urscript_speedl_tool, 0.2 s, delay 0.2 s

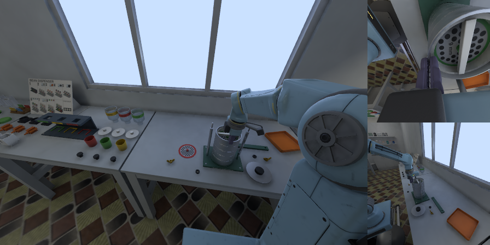R 211 401 397, -1 100 0, 14 0 99, 3. Camera 601, 0 60 80, 100 0 0

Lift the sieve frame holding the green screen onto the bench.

speedl(in_tool([0.001, 0.001, -0.062, 0.01, 0.00, 0.02]), a=5)
rq_move(255)
